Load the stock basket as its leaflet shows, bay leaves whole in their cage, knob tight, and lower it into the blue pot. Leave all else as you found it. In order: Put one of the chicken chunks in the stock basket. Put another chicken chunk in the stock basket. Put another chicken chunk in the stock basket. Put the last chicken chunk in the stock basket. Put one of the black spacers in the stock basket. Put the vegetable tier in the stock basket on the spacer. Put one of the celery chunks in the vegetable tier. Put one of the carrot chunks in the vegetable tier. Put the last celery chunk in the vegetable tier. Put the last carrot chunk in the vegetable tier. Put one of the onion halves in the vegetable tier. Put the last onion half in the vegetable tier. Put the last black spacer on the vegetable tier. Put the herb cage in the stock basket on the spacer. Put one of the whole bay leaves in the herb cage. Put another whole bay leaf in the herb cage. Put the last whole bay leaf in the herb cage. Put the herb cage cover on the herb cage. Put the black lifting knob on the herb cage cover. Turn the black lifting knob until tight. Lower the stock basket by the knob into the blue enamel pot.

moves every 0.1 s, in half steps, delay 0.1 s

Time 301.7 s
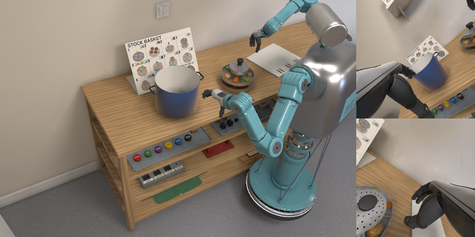C545 R619765670500600500477500597046t515516624i524577626m506577626e680703690 L547758533480594528555534424096t515512623i521394624m504394625e607778492

B501510500
B502520500
B503530500
R497500497 B503540499
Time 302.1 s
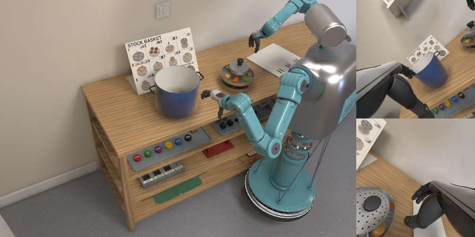C545 R616765667500600500477500597046t515516624i524577626m506577626e677703687 L544757531480594528555534424096t515512623i521394624m504394625e604778490

B504548499
B505555499
B505560499
B506563499
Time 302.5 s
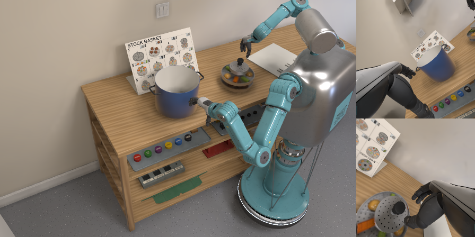C545 R600765653500600500477500597046t515516624i524577626m506577626e662703673 L528757517480594528555534424096t515512623i521394624m504394625e588778476

B506565499
B506565499
B505564499
B505561500
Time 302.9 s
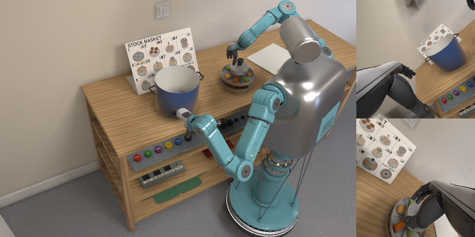C545 R578765635500600500478500597046t515516624i524577626m506577626e640703654 L505758499480594528555534424096t515512623i521394624m504394625e566778458

B505556500
B505549499
B504541499
B503533499
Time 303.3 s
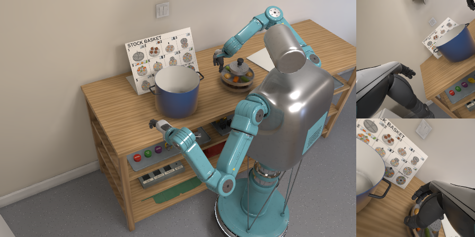C545 R559765618500600500478500598046t515516624i524577626m506577626e621703638 L486758482480594528555534424096t515512623i521394624m504394625e547778441

B502524500
B501513500
hold
hold
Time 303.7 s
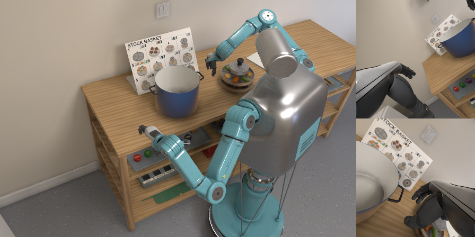C545 R550765611500600500478500598046t515516624i524577626m506577626e612703631 L477758475480594528555534424096t515512623i521394624m504394625e538778434

hold
hold
hold
hold
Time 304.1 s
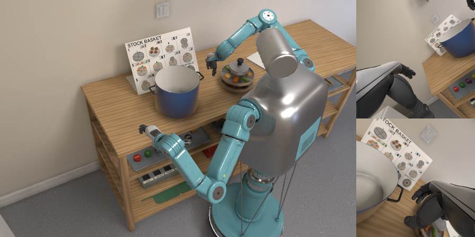C545 R551765611500600500478500598046t515516624i524577626m506577626e613703631 L478758476480594528555534424096t515512623i521394624m504394625e538778434

hold
R513480512
R529462527
R552466550501498502500
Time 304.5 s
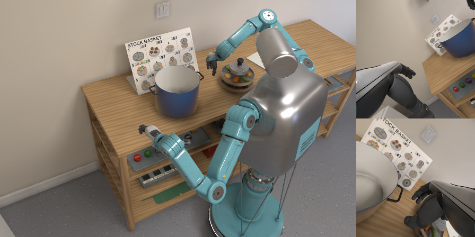C545 R552764612500600500478500598046t515516624i524577626m506577626e614702631 L477758476480594528555534424096t515512623i521394624m504394625e538778434

R571480568
R581492578502498499500e609504540
R586498579502498499500e613512531
R587502581503498500500e619524526
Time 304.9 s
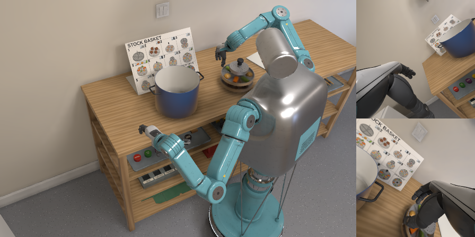C545 R566759625500600501477499597046t515516624i524577626m506577626e633701639 L478758476480594528555534424096t515512623i521394624m504394625e538778434

R588504582e622532518
R587506584503498500500e624538508
R584510581e616546499
R576522572e601544491
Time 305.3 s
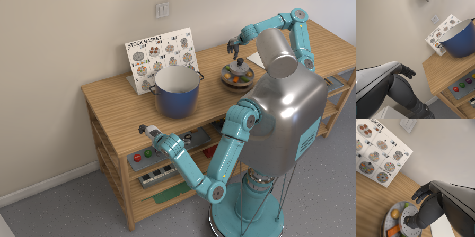C545 R584759643499600502475498597046t515516624i524577626m506577626e660708643 L478758476480594528555534424096t515512623i521394624m504394625e538778434

R566534559502500499500
R537542536
R513546512
R500532500
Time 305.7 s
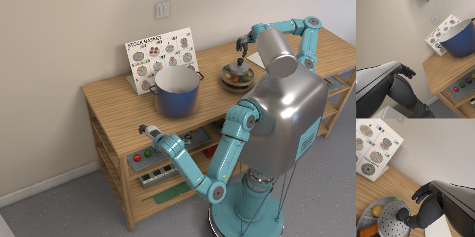C545 R597766656499600503474497597046t515516624i524577626m506577626e677717642 L478758476480594528555534424096t515512623i521394624m504394625e538778434

R499512498
hold
hold
hold
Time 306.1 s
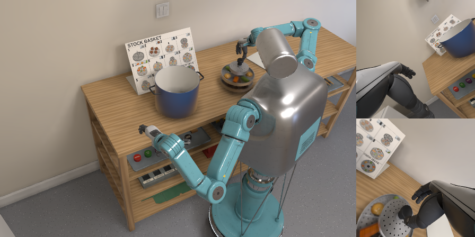C545 R597770656499600503475497597046t515516624i524577626m506577626e677718642 L478758476480594528555534424096t515512623i521394624m504394625e538778434

hold
R501500502
hold
R500500503
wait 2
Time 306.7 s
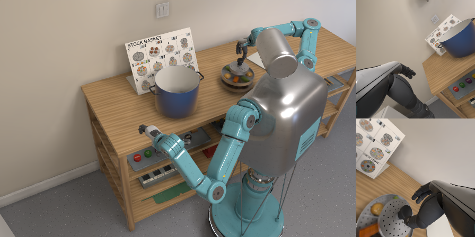C545 R598770656499600503475497597046t515516624i524577626m506577626e677718642 L478758476480594528555534424096t515512623i521394624m504394625e538778434

R502516499
R502534496
R502542496
R502538499
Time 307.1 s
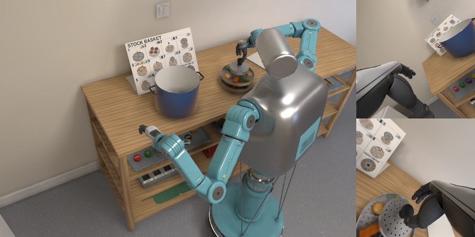C545 R598774656499600503475497597046t515516624i524577626m506577626e677720642 L478758476480594528555534424096t515512623i521394624m504394625e538778434

R502530499
R500520500
R500510500
hold
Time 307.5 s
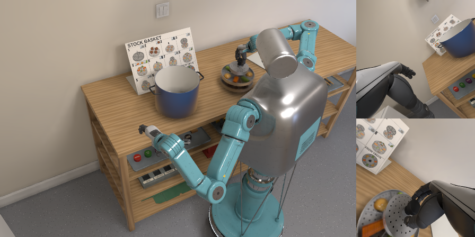C545 R598780655499600503475497597046t515516624i524577626m506577626e676722643 L478758476480594528555534424096t515512623i521394624m504394625e538778434

hold
hold
Rt501506500i500493500m501494500
Rt501511500i500488500m501488500
Rt500512500i500487500m500487500
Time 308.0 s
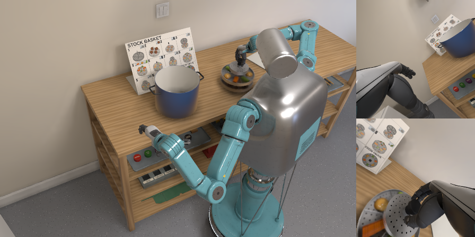C545 R598781655499600503475497597039t515519625i524573626m507574626e676722643 L478758476480594528555534424096t515512623i521394624m504394625e538778434

Rt500511500i500493500m500494500
Rt500501499
Rt501511496i499492497m500495497
Rt502522493i498487496m499489495
Rt503530490i497484495m499486494
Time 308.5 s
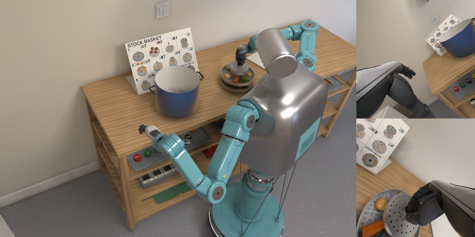C545 R598781655499600503475497597026t515524624i524566626m507566626e676722643 L478758476480594528555534424096t515512623i521394624m504394625e538778434

Rt503529490i497485495m499488495
Rt503529490i497484495
R500496500501500502500t503528490
hold
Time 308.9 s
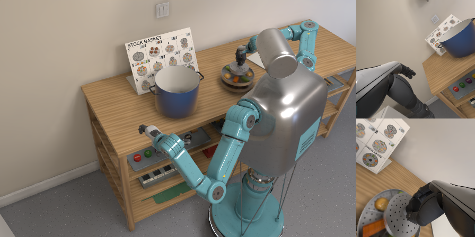C545 R598781655499600503474497597021t515527624i524564625m506563624e676722643 L478758476480594528555534424096t515512623i521394624m504394625e538778434

hold
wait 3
R498480501
R498460501
R498436501
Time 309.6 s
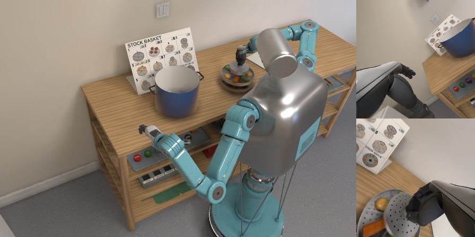C545 R598781655499600503475497597022t515527624i524565626m506564625e677722643 L478758476480594528555534424096t515512623i521394624m504394625e538778434

R500410497e506468492
R500396497t503527491e503462492
R499388498e496462493
R499386498e496460493
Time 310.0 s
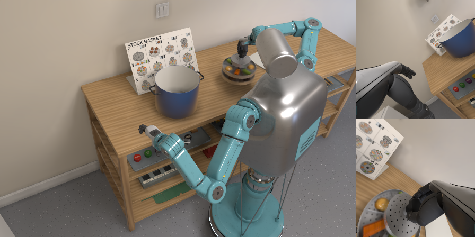C545 R598765656499600503475496597022t515527624i524565626m506564625e678717641 L478758476480594528555534424096t515512623i521394624m504394625e538778434

R500382497t503526491i498484495m500489496e491458492
R496380495e483456493
R491382492500498500500e481454493
R474390483500492500500t503525492e465446491
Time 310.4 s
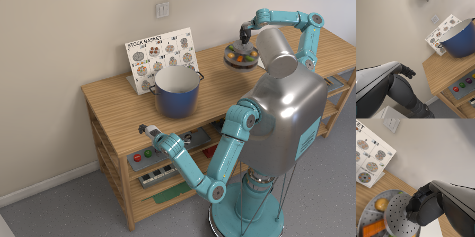C545 R598742656499600503475496597022t515527624i524565626m506564625e676709640 L478757476480594528555534424096t515512623i521394624m504394625e538778434

R454400472502488499500t503524492i497485495m500490496e451438490
R433422457502484499500e440444492
R418446449500480500500e431452491
R410472446500478500500e427464492
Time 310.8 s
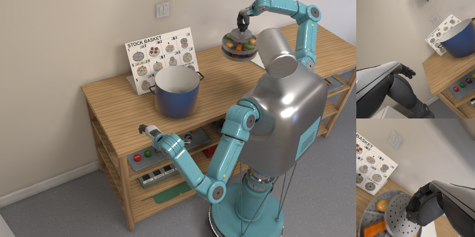C545 R589722650499600503467496594022t515527624i524565626m506563625e666697638 L478757476480594528555534424096t515512623i521394624m504394625e538778434

R406484444501478502500e425470491
R404490443501478502500e424472487
R406492442500476500500e423478485
R406494442500476500500e423484482
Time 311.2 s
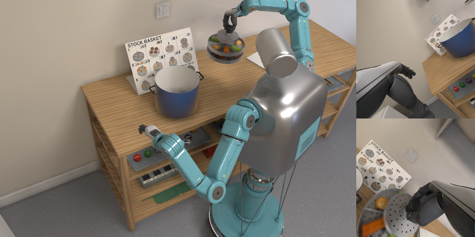C545 R569719638499600503451496587022t515527624i524565626m507563625e650690636 L477758476480594528555534424096t515512623i521394624m504394625e538778434

R406492444500476503500e422486478
R406490444500476503500e424490474
R406490444501478502500e423494470
R406492442501478502500e421498465
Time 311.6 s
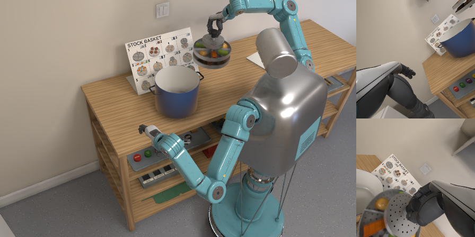C545 R548719626498600503437497577021t515527624i524565626m507563625e632688631 L477758476480594528555534424096t515512623i521394624m504394625e538778434

R407492443500476503500t502523493m499491496e423500461
R409492445500476503500e426504458
R411492448501478502500e428508454
R420492451501480502500e434508452
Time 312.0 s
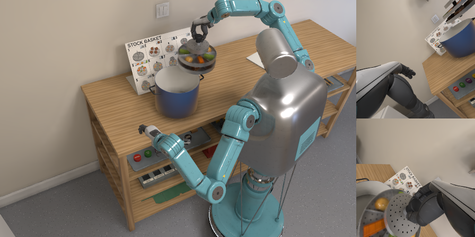C545 R528720614498600502424497565022t514527624i524565626m506563625e615688623 L477758476480594528555534424096t515512623i521394624m504394625e538778434

R426494456501482502500e442512452
R436498463501484502500e450514456
R445504468501486502500e459516462
R465514478500490503500e473512478
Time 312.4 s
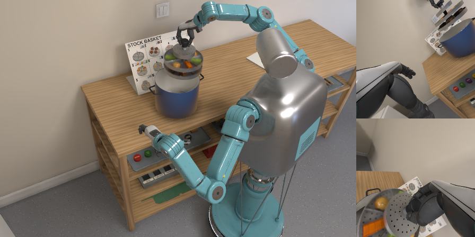C545 R511720604498600502416497554022t514527624i524565625m506563625e601691612 L477758476480594528555534424096t515512623i521394624m504394625e538778434

R481522487e488512495
R495524497500498500500e497512505
R500518500e498510507
R503506500e504502505
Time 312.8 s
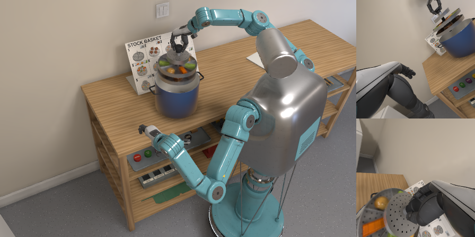C545 R506727600497600502413497550022t514527624i524565625m506563625e597695610 L477758476480594528555534424096t515512623i521394624m504394625e538778434

Re503498500
hold
hold
hold
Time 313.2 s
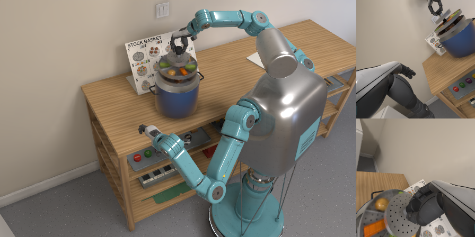C545 R506728601497600502413497550022t514527624i524565625m506563625e597695611 L477758476480594528555534424096t515512623i521394624m504394625e538778434

hold
hold
R504490499t504524492
hold
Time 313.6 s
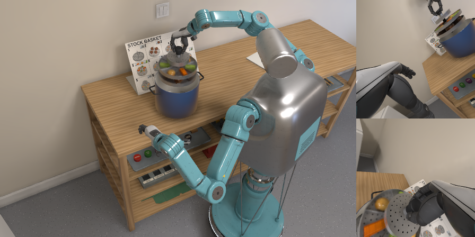C545 R506728601497600502413497550022t514527624i524565625m506563625e597695611 L477758476480594528555534424096t515512623i521394624m504394625e538778434

hold
hold
hold
hold
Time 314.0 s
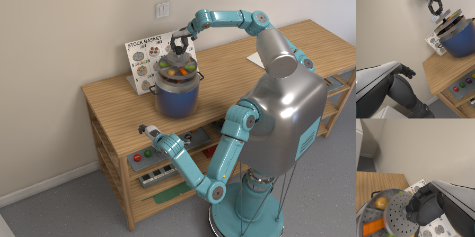C545 R506728600497600502413497550021t515527624i524565625m506563625e597695611 L477758476480594528555534424096t515512623i521394624m504394625e538778434

hold
hold
hold
hold
